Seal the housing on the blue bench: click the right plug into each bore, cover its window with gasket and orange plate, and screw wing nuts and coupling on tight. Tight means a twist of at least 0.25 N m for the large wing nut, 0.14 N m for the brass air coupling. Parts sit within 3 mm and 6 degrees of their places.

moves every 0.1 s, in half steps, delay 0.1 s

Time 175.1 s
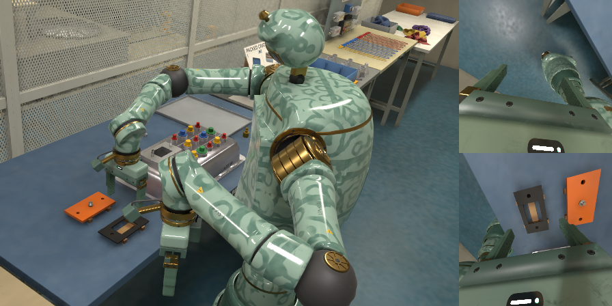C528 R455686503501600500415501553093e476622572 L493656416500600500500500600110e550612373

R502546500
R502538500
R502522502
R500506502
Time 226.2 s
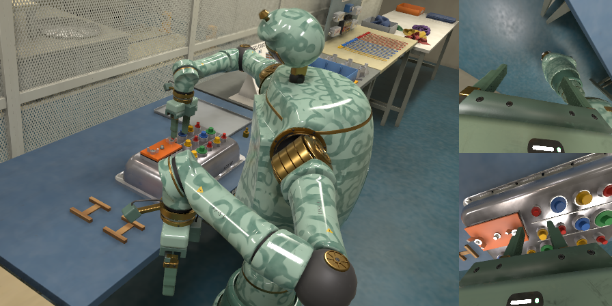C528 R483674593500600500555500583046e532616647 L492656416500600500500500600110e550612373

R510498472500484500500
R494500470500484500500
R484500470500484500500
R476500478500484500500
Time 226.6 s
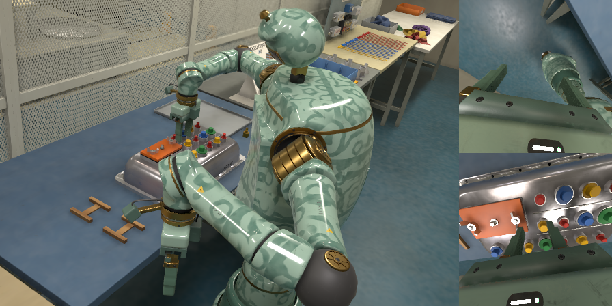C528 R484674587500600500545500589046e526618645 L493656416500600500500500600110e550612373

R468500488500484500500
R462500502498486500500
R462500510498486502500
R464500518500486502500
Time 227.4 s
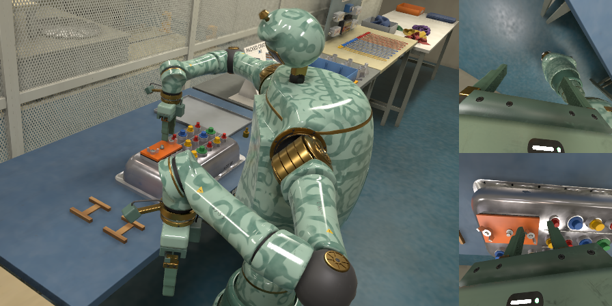C528 R473674589500600500525500597046e521618643 L493656416500600500500500600110e550612373

R512500530500486502500
R522500520500484500500
R530498508500484500500
R534498500500484500500
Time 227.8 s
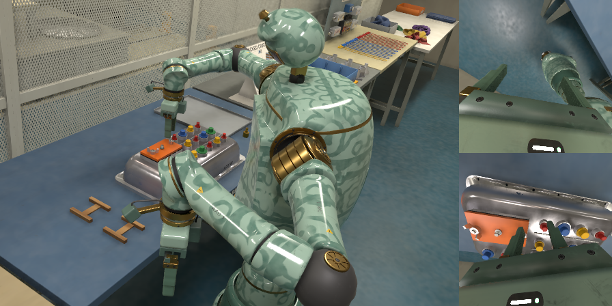C528 R475674595500600500513500599046e528616646 L493656416500600500500500600110e550612373

R534500496500484500500
R530500488500484498500
R520500478500486498500
R508500468500484500500
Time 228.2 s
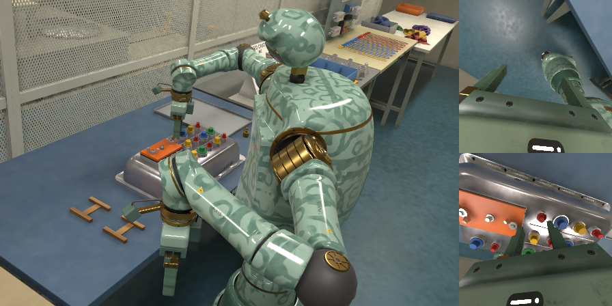C528 R481674594500600500502500600046e530616647 L493656416500600500500500600110e550612373

R498500466500484500500
R488500470500484498500
R476500476500484500500
R466500484500484500500
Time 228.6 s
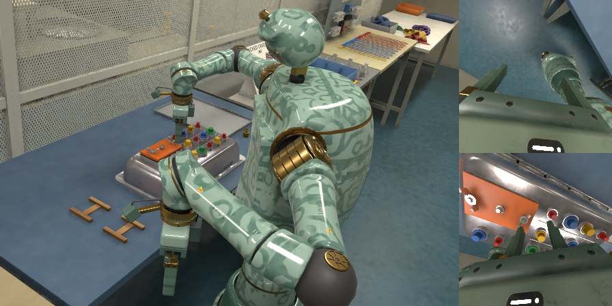C528 R480674588501600500490500600046e524618644 L493656416500600500500500600110e550612373

R466500490498486500500
R484498488498492500500
R504498484
R512500488500500502500
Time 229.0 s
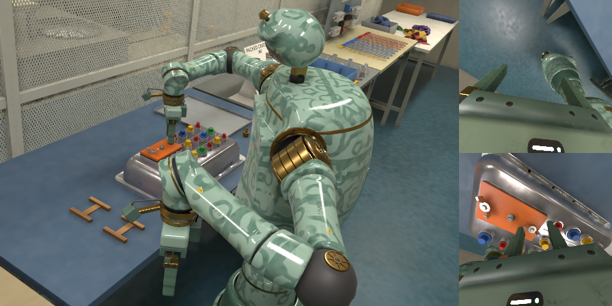C528 R475674585501600500482500598046e520618642 L493656416500600500500500600110e550612373

hold
hold
hold
R500504502500502500478
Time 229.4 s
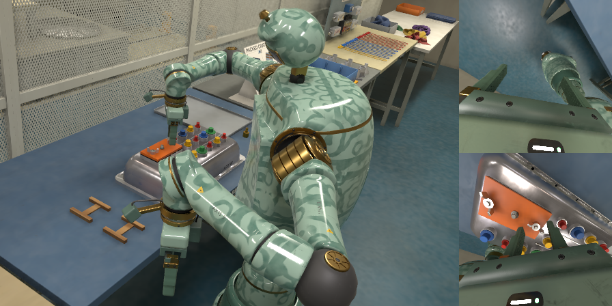C528 R476674584500600500482500598046e520619642 L493656416500600500500500600110e550612373

R502510502500504500500
R502512502500506500500
R500510500500512500500
R500504500502550500500e498500500
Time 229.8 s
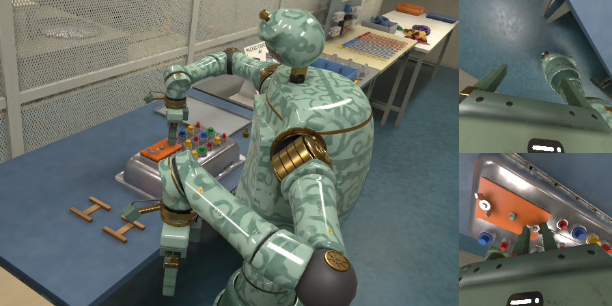C528 R477676584500600500485500599024e520619642 L493656416500600500500500600110e550612373

R500500500502590500500
R500500500500612500500
R500500500500616500500
R502500500502616500500
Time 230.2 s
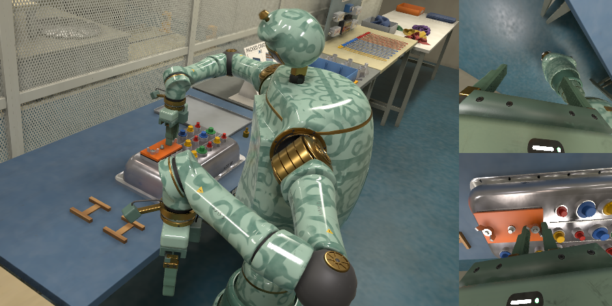C528 R476677584500600500548500588024e520621642 L493656416500600500500500600110e550612373

R502500500502612500500
R500500500502590500500
R500500500500564500500
R500498500500552500500
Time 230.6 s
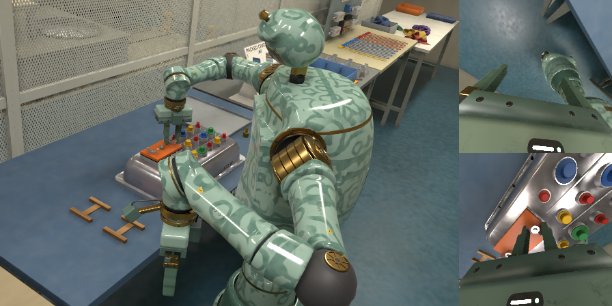C528 R476677584500600500595500530025e520624642 L493656416500600500500500600110e550612373

R500498500500548500500
R500498500500538500500
R502500500500526500500
R500500500500498500500
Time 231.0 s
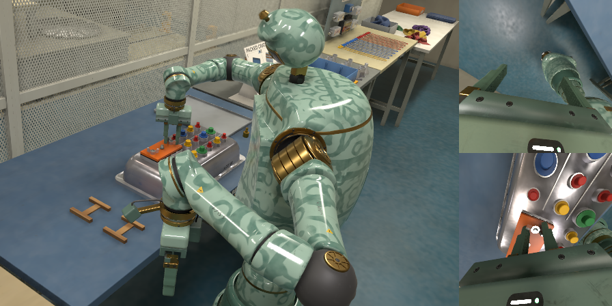C528 R476677584500600500600500505026e521625642 L493656416500600500500500600110e550612373

hold
hold
R500498500500502500500
hold
R500498500500502500515
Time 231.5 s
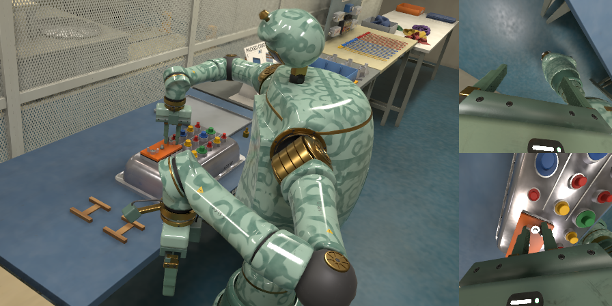C528 R476677584500600500600500508025e520625642 L493656416500600500500500600110e550612373

hold
hold
R502498500
R502496500
R500478502
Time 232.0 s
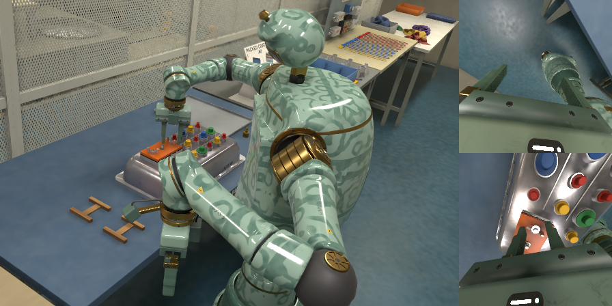C528 R476676584500600500600500507040e520625642 L493656416500600500500500600110e550612373

R498456504
R484446524500496500500
R466452550500488500500
R455466572500484500500
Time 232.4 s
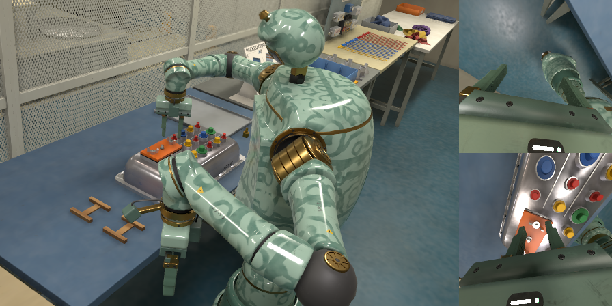C528 R474668587500600500600500510040e521620643 L493656416500600500500500600110e550612373

R447480586500484500500
R443488591502482500500
R443490591502482502500
R443490591502482502500
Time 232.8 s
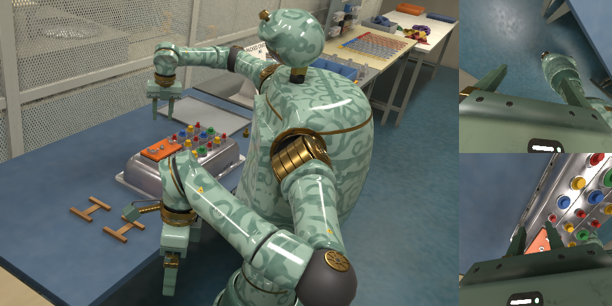C528 R463663605501600500597500522040e523617644 L493656416500600500500500600110e550612373

R443490591502482502500
R449492580502484502500
R459494564502488502500
R476496540502492500500
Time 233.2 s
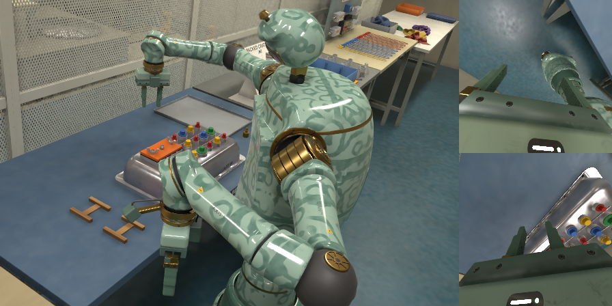C528 R452661622500600500594500534040e520615643 L493656416500600500500500600110e550612373

hold
hold
R500500500
hold
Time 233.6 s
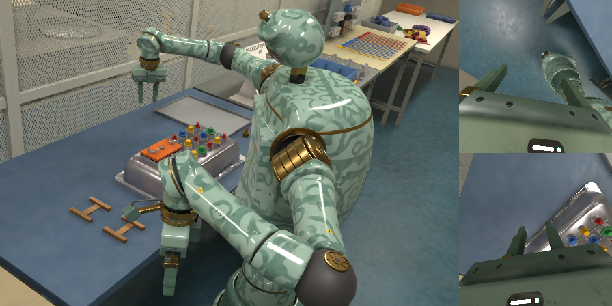C528 R450661626500600500593500536040e520615643 L493656416500600500500500600110e550612373

B500500496
B500500486
B500501474
B501502462
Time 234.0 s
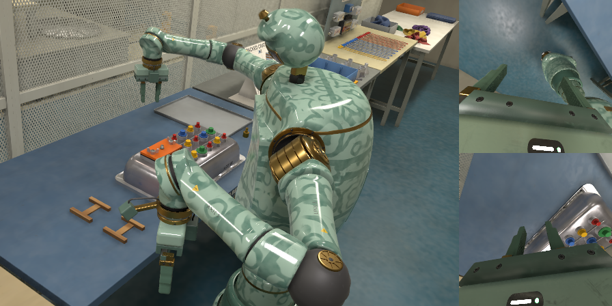C528 R454661630500600500595500532040e525615644 L489656419500600500504500600110e545612374

B501502450
B501502441
B501502433
B501502426
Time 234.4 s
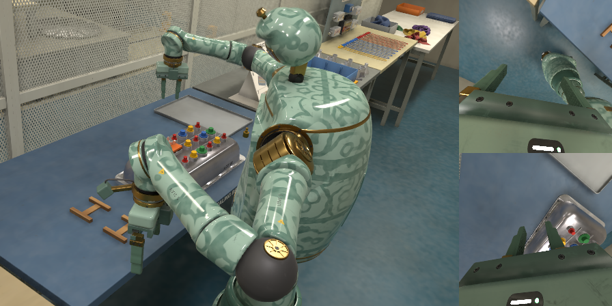C528 R475661646500600500599500516040e547615649 L474656432500600500520500598110e522612378

B501502422
B501502421
B502503422
B502503424
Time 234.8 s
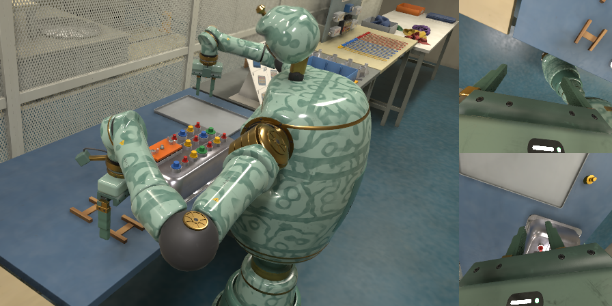C528 R507661663500600500600500493040e578615649 L458656455500600500542500591110e492612391

B501502428
B501502435
B501502444
B500501454
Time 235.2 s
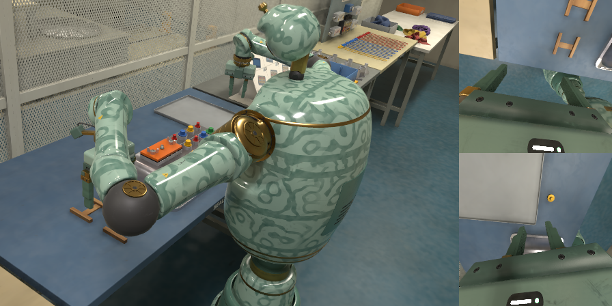C528 R537661671500600500597500474040e604615643 L449656476500600500559500581110e469612407

B500501466
B501501478
B500500490
hold
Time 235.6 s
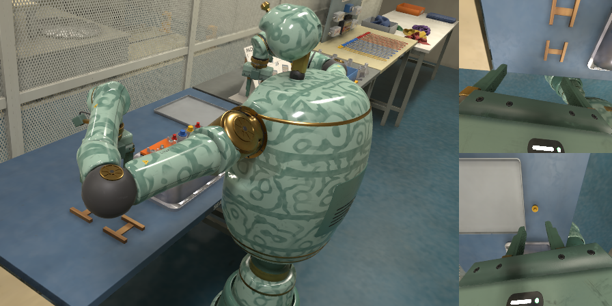C528 R548661672500600500595500467040e613615640 L446656484500600500565500576110e462612414

hold
hold
hold
R500528500500490500500
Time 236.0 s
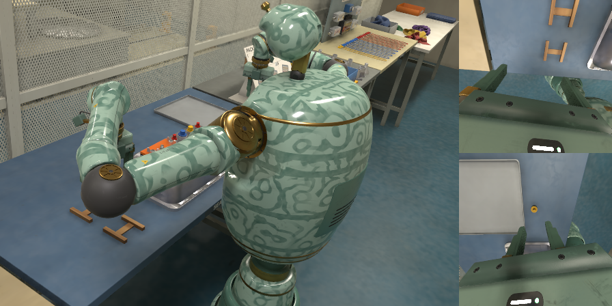C528 R548661672500600500595500467040e613615640 L446656484500600500564500576110e462612414

R500558500500478500500
R498586500500470500500
R498598500500466500500
R498596500500468502500
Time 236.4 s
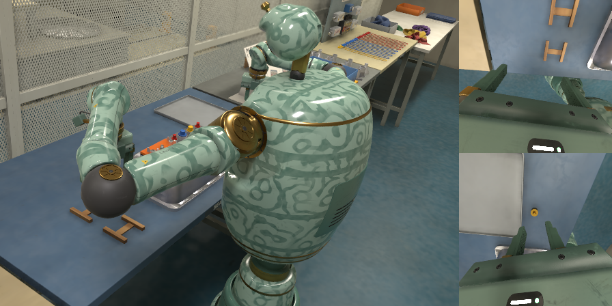C528 R548677672501600500599499487040e612620639 L446656484500600500564500576110e462612414

R498582500500476502500
R500566500
R500550498500496500500
R500528498
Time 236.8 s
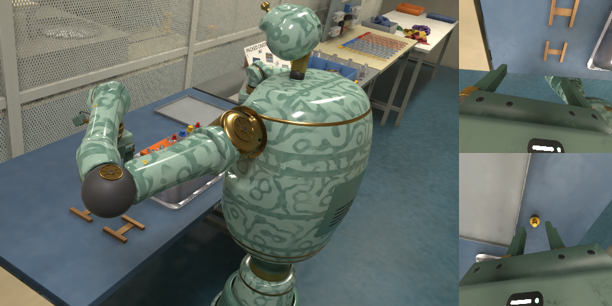C528 R547692672500600500600500498040e611626639 L446656484500600500564500576110e462612414

hold
hold
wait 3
R502500500
hold
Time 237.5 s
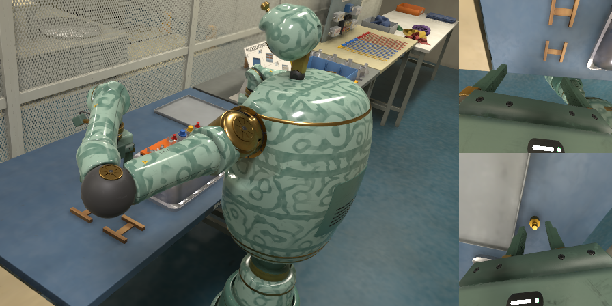C528 R548693672500600500600500498040e611626639 L446656484500600500564500576110e462612414

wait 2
R500500498
R498504496
R496508494
R496510494
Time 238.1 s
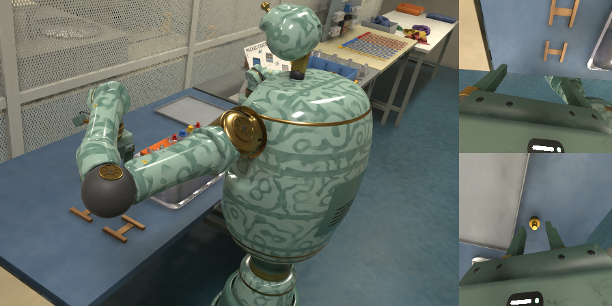C528 R547694672500600500600500498040e610627638 L446656484500600500564500576110e462612414

R498510494
R500510496
R500510498
R500510500
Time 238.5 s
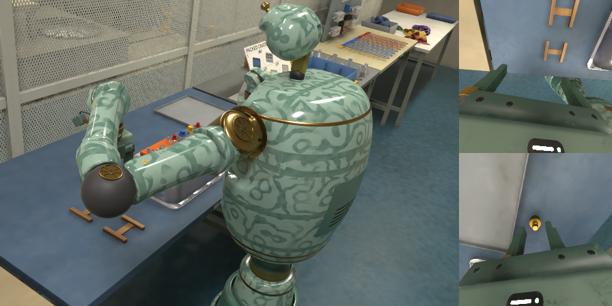C528 R547697671500600500600500498040e610628638 L446656484500600500564500576110e462612414

R500512500
R500512500
R500510500
R500510500
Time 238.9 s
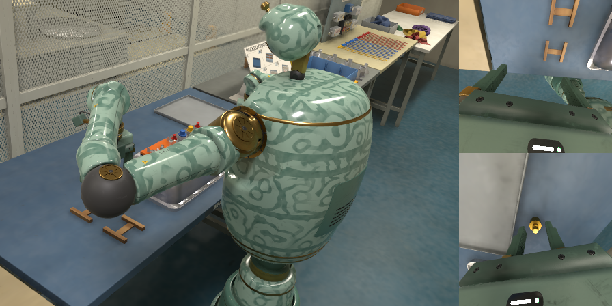C528 R547699671500600500600500498040e610629638 L446656484500600500564500576110e462612414

R500512500
R502512500
R502510500
R500510500
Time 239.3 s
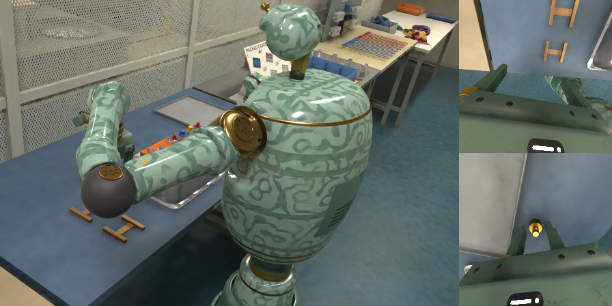C528 R547702671500600500600500498040e609630638 L446656484500600500564500576110e462612414

R500510500
R500510498
R500510498
R502512500
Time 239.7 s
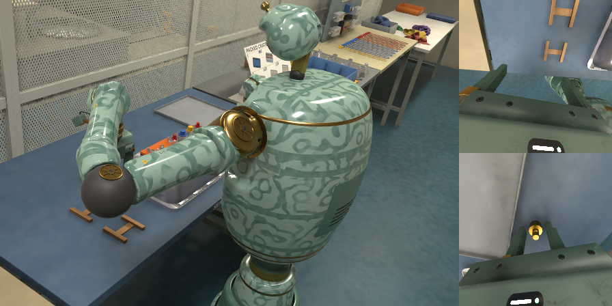C528 R547704671500600500600500498040e609631638 L446656484500600500564500576110e462612414

R502512500
R500510500
R500500500
hold
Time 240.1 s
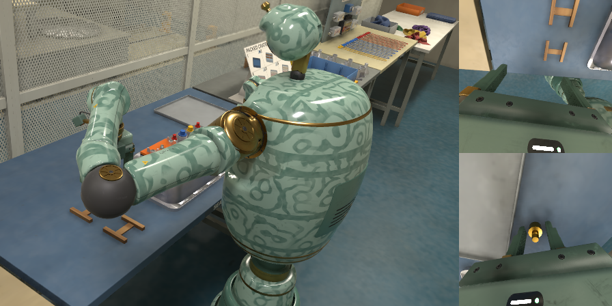C528 R547705671500600500600500498040e609631638 L446656484500600500564500576110e462612414

hold
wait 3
R502498500
R502498500500500500476
hold
